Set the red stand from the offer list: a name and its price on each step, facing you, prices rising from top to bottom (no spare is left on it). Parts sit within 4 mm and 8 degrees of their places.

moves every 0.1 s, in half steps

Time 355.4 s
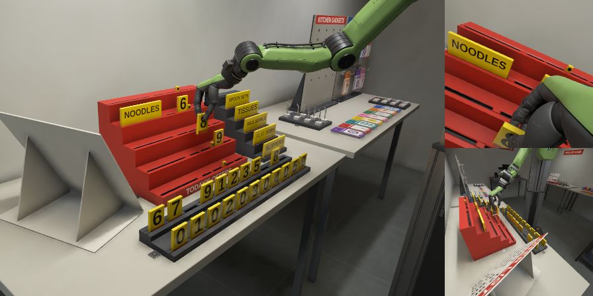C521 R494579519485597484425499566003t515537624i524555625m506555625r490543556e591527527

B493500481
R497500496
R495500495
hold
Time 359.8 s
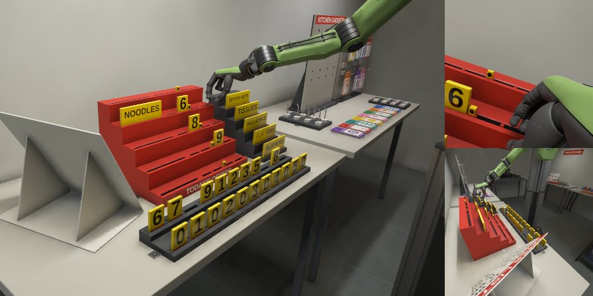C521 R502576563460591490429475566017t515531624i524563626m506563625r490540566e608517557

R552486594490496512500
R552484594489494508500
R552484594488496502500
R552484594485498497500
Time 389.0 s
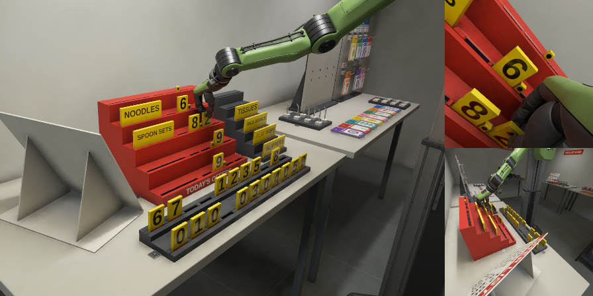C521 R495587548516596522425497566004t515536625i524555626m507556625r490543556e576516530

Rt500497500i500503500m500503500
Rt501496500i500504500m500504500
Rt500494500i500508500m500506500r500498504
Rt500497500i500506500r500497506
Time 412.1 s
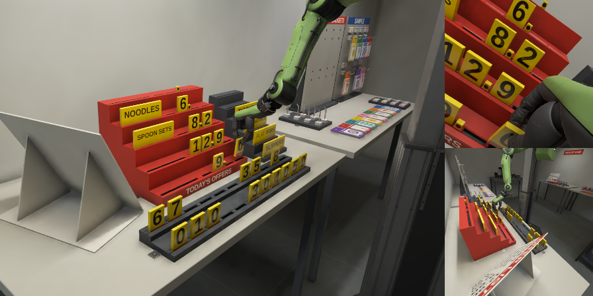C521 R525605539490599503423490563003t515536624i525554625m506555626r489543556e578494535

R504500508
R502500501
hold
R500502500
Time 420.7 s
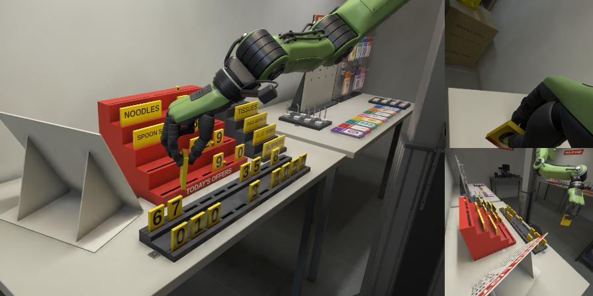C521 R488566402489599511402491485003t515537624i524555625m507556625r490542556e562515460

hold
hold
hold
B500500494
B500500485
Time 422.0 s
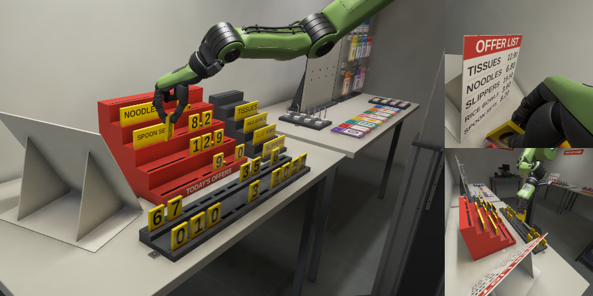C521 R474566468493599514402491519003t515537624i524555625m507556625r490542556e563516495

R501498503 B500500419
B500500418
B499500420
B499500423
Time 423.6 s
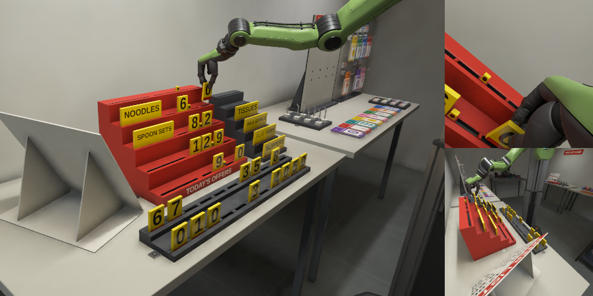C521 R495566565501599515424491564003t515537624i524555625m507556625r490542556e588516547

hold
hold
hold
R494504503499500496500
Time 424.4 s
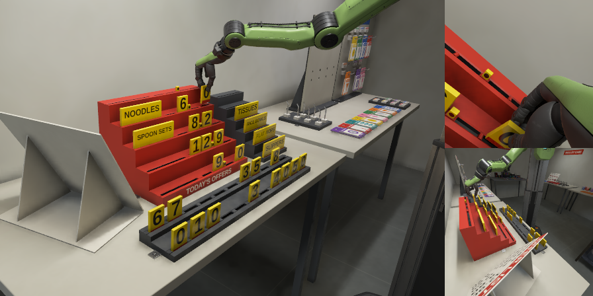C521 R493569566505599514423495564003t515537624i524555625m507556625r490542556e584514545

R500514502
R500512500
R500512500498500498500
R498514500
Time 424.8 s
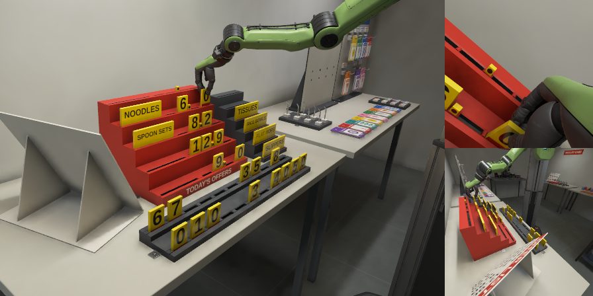C521 R493572566505599513423496564003t515537624i524555625m507556625r490542556e584514543

R500516500
R502512500
R502504500500500500500
R500500500
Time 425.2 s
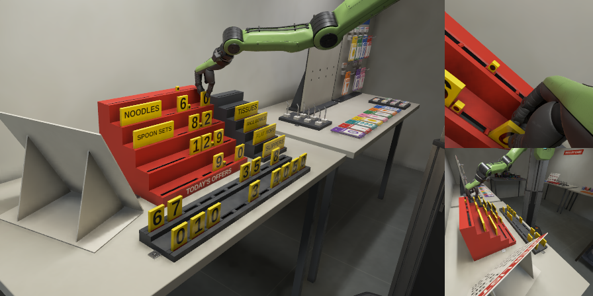C521 R493574567505599512423496564003t515537624i524555625m507556625r490542556e583514543

hold
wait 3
Rt501507498i499496499m499496499
Rt499500500i500499500m500499500
Rt500498500i500501500m500501500
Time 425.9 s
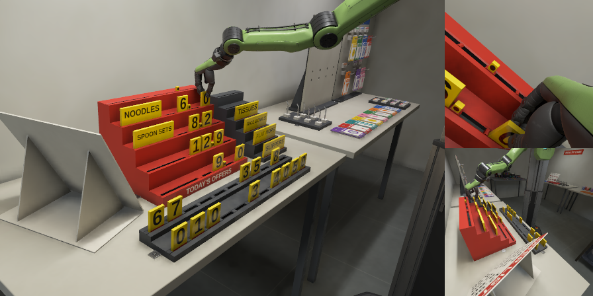C521 R493574567505599512423496564004t515537624i524556626m507556626r490542556e583514543

Rt500497500i500503500m500503500
Rt500497500i500504500m500504500
Rt500495500i500507500m500507500r500499502
Rt500497500r500499505
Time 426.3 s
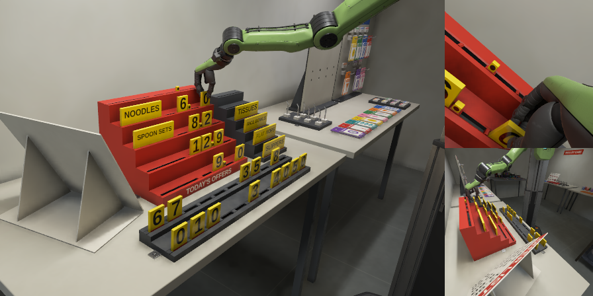C521 R493574567505599512423496564012t515533624i524560626m507560626r490542556e583514543

Rt500498500m500503500r500499506
Rm500503500r500499506
Rr500499505
Rm499503500r500499504
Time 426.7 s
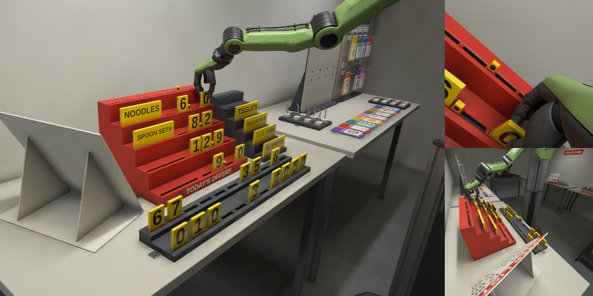C521 R493574566505599512423496564017t515531624i524564626m507562625r490541563e583514543

hold
R500488500
R500470500502502502500
R508462509505504505500m500501501
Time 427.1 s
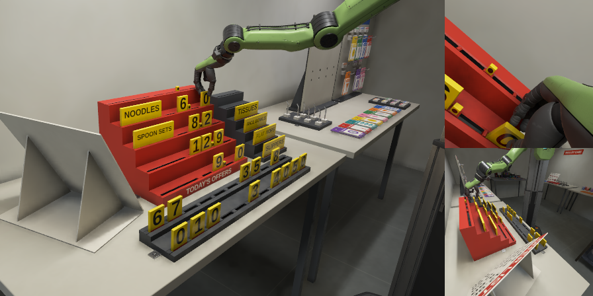C521 R493571566505599513423495564018t515531624i524564626m506565625r490540566e584514544

R523468524508506513500m500499501
R544488539508506521500m501499500
R566508551507504527500
R579524555501500530500
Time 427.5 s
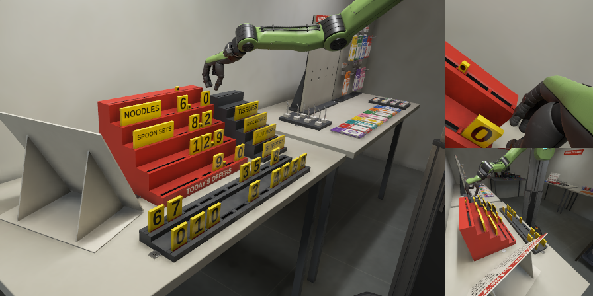C521 R501568574492598519428481566018t515530624i524564626m507564625r490540566e597516557

R583532554495496529500
R584536550488494524500
R584534550483492517500
R582530550478492512500
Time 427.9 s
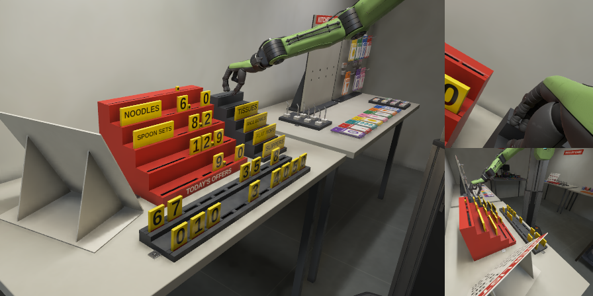C521 R518574585473596511429473565018t515530624i524564626m507564625r490540566e616506576

R580526549476492504500
R571522542477494498500
R555514533481496495500
R536508520487500496500
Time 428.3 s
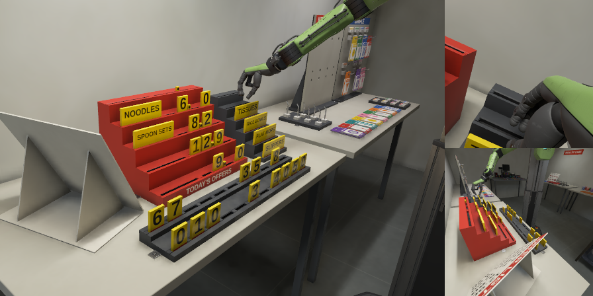C521 R532578594472596494426483565018t515530624i524564626m507564625r490540566e621491586

R518502507493500497500
R506500501
hold
hold
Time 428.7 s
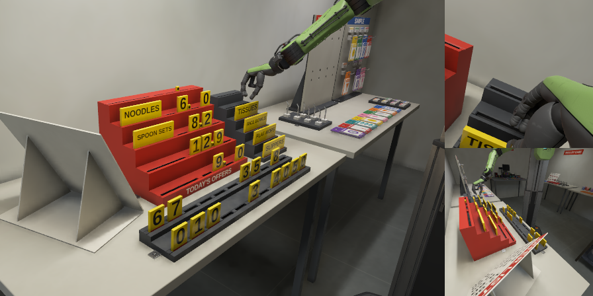C521 R534579595473596491426486565018t515530624i524564626m507564625r490540566e621488587

R500510502
R500522502500500502500
R500534500
R500540500t500504500i500495500m500496500
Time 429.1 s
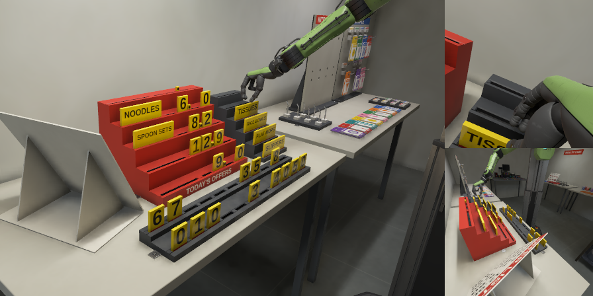C521 R534582595473596491426485565018t515530624i524564626m507564625r490540566e623494585

R500538500t500505500i500494500m500495500
R498530498t500505500i500494500
R498518498t500505500i500493500m500495500
Rt500505500i500494500m500495500
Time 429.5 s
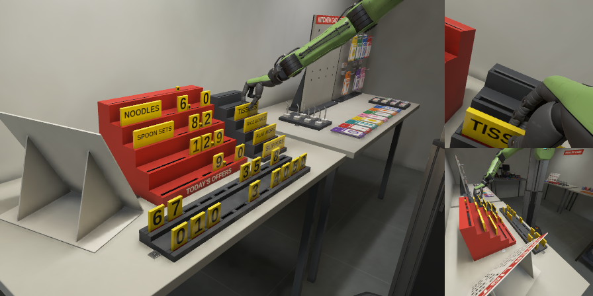C521 R534590595473596491426485565007t515536625i524557626m507559625r490540566e624503580

Rt500503500m500495500
R500496500i499496499m499499500
R500484500t501508497i499494498m499498498r500500499
R500470500t501514495i498492497m499496497r500500497
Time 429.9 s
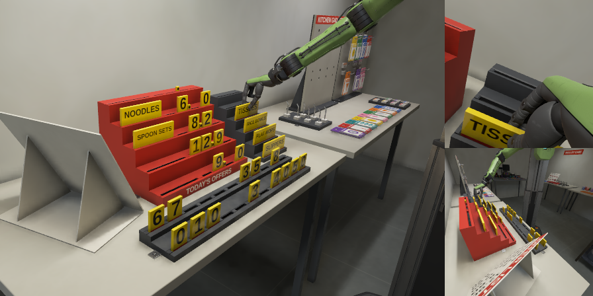C521 R534588595472596491426485565005t515535625i524555626m506556626r490540566e624502581

R505460495500502498500t502517494i498491497m500494497
R510456490499502496500r500500497
R512464490499502496500m500493497r500500497
R510474490
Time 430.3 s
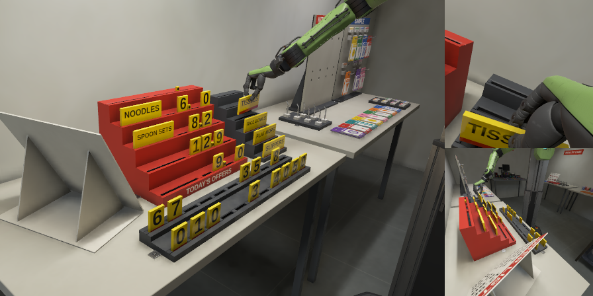C521 R535581594474596491426486566003t514537625i524554626m507556625r490540562e621489587

R507488493500502498500r500500497
hold
R502500500t503516494r500501497
hold
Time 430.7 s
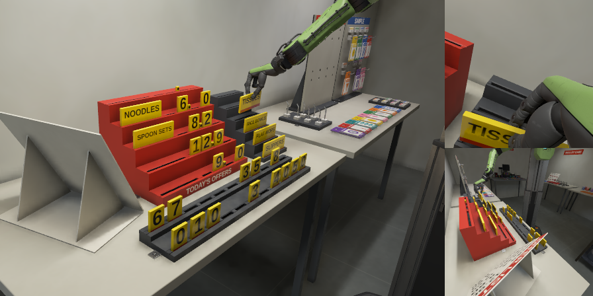C521 R536579593475596491427487567003t514537625i524554626m507556625r490540559e620486588

R502498500
R510498500500506498500r500501498
R521498502502512498500
R537498504504520497500
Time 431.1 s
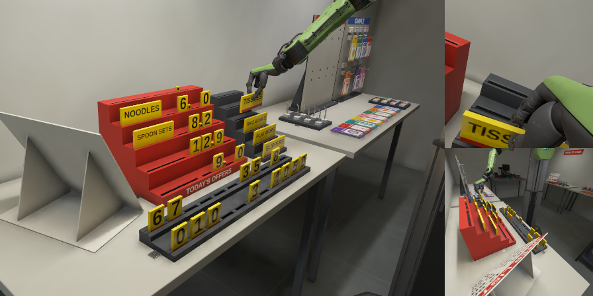C521 R538579593475597492429487569003t515537624i524554626m507556625r490541557e620484588

R552498505504528497500i498491496r499502499
R564496505504532499500
R570496506504534501500
R570494506505534503500
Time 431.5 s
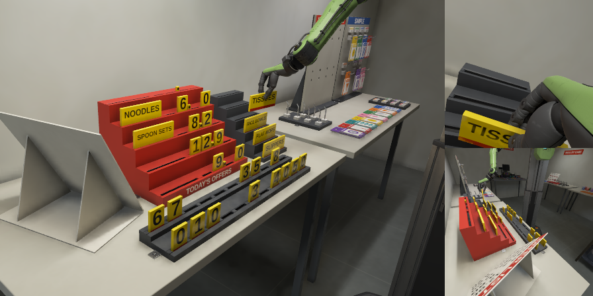C521 R549578594475597500444486582003t515537624i525553626m507556625r489543555e619478590

R568494506505530503500
R556496504503524504500
R543498502503518504500
R525500502
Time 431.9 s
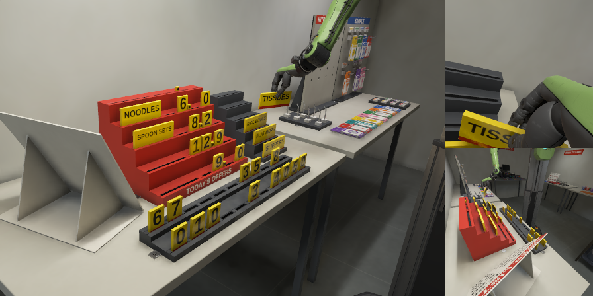C521 R562577596473596508464482591003t515537624i525553626m507556625r489544555e619475590

hold
hold
hold
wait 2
B501500503
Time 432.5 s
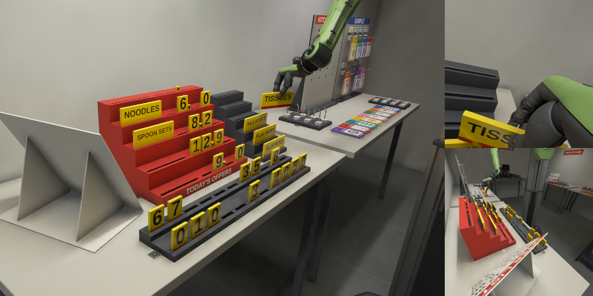C521 R563577596473596509465482592003t515537624i525553626m507556625r489544555e619475591

B505500511
B511500523
R495500497500500500500t504516495i497492497 B517501536
B522501547
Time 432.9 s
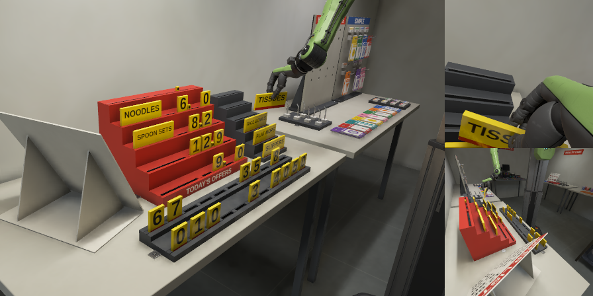C521 R556577591472596507461482590003t515537624i525553626m507556625r489544555e609475586

R493500495 B526501556
R498500496 B530502564
B533502572
B536502575
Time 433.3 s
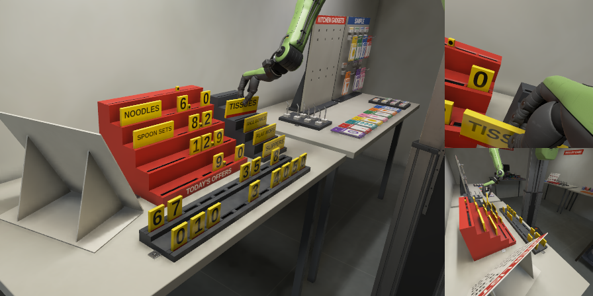C521 R526577563471596502445482582003t515537625i524554626m507556625r489544555e579475566

B537503578
R499498496 B537503581
B536503578
B535503573
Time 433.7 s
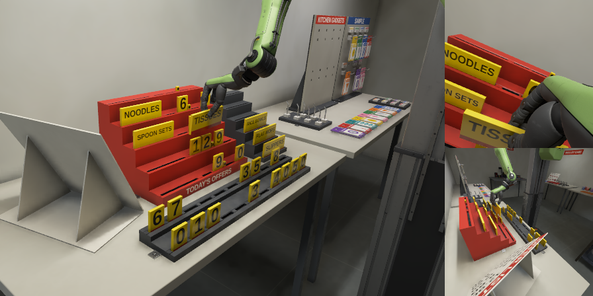C521 R494577513472596495426482565003t515537625i524554626m507556625r489544555e547475535

B534502570
R504498501 B530502563
B526502555
B521501545
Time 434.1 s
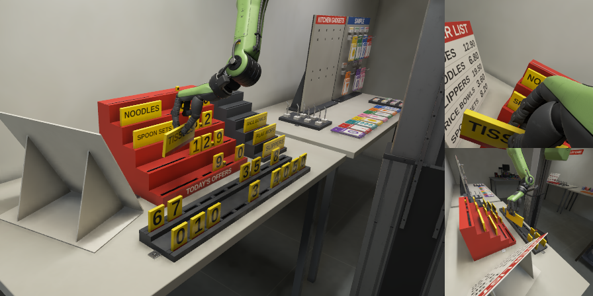C521 R479577472474596490415482549003t515537625i524554626m507556625r489544555e527475504

B516501533
B511501522
R501498506 B505501512
R501498506
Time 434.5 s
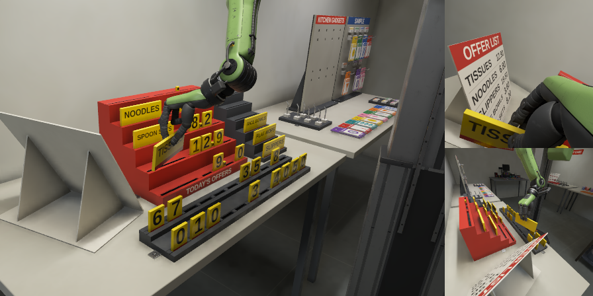C521 R475577456474596488412482543003t515537625i524554626m507556625r489544555e521475491

hold
hold
hold
hold
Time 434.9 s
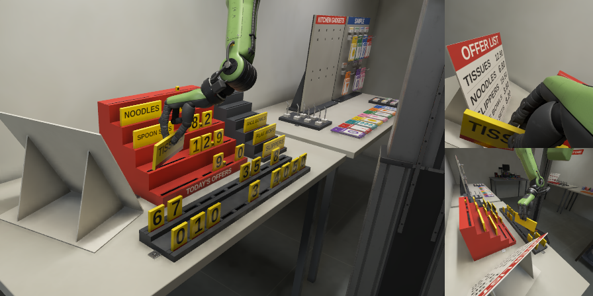C521 R476577457474596488412482543003t515537625i524554626m507556625r489544555e521475491

R505508515501504498500 B500500500
R509520534502506497500
R513530558503510495500
R515536574503514495500
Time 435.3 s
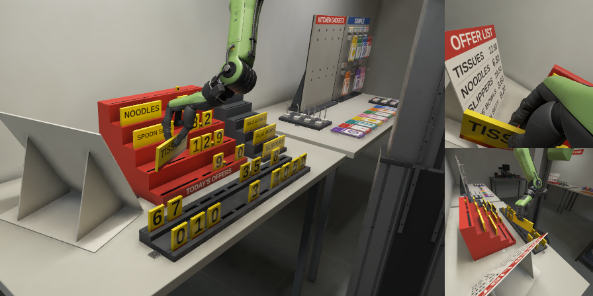C521 R477581464476597490413483547003t515537625i524554626m507556625r489544555e524478495

R502538587499520497500
R486536588494524501500
R473532587492526505500
R469528582491526506500
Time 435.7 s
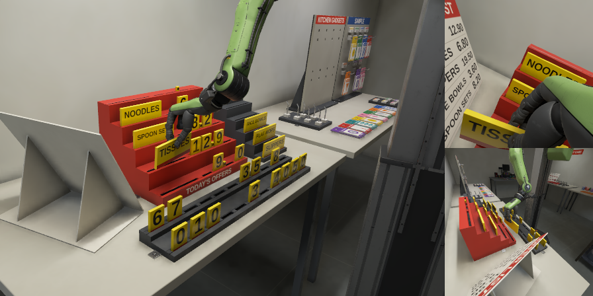C521 R476587480475597492421485559003t515537625i524554626m507556625r489544555e531484500

R472522565491522506500
R480514546494516506500
R489504521498508503500
R497500505
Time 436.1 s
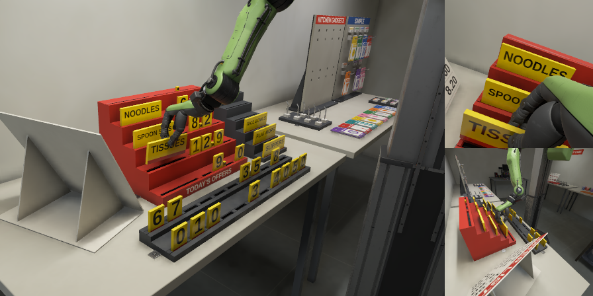C521 R470592493470595490431485570003t515537625i524554626m507556625r489544555e535489502

hold
hold
R501508503
R501516506499500497500
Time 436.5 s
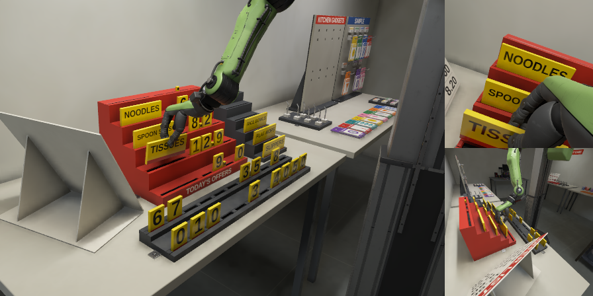C521 R470592493470595490431485571003t515537625i524554626m507556625r489544555e536490502

R502518504
R500514500499500497500
R500512500
R499508502
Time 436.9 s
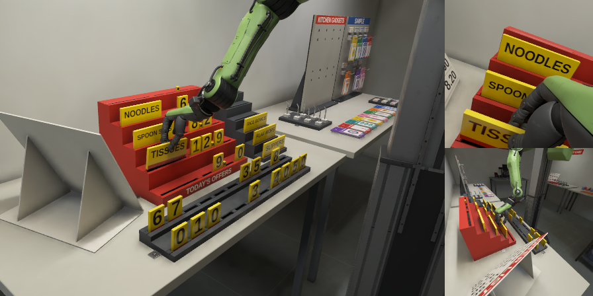C521 R470596493472595490430487571003t515537625i524554626m507556625r489544555e538494501

R502508504498500499500
R504508505
R502508504498500499500
R501508503
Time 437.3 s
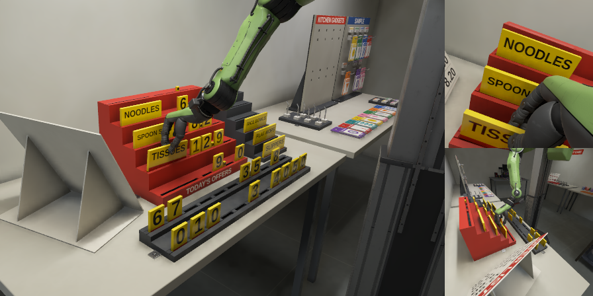C521 R470598494473596489430488571003t515537625i524554626m507556625r489544555e539495501

R498510499
R496510495
R497506493500498500500
hold
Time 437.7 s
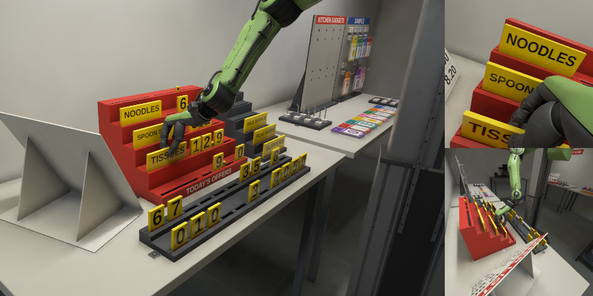C521 R470600494473596489430489571003t515537625i524554626m507556625r489544555e540498500

R501500498500500500500
R500500500
Rt502513496i498494498m499495498
Rt501504499i499498500m500498500
R500498500t500499500i500501500m500501500
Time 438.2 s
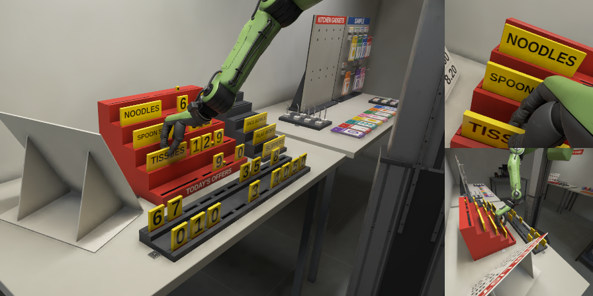C521 R470600494473596489430489571004t515537625i524555626m507556625r489544555e540498500

Rt500498500i500502500m500502500
Rt500497499i500503499m500503499
Rt500496500i500504500m500504500
Rt501494500i500508500m500506500r500498504
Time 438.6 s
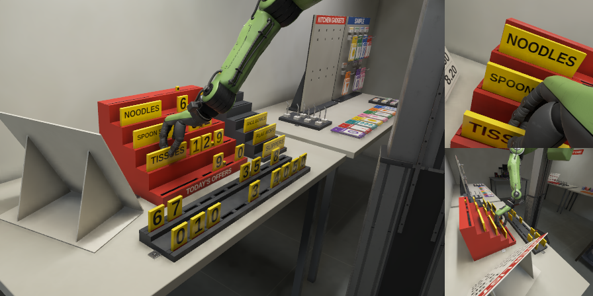C521 R470600494473596489430489571010t515533624i524557626m507559625r489544555e540498500

Rt500497500m500504500r500499505
Ri500504499r501497507
R500500500r501498507
Rr500499505
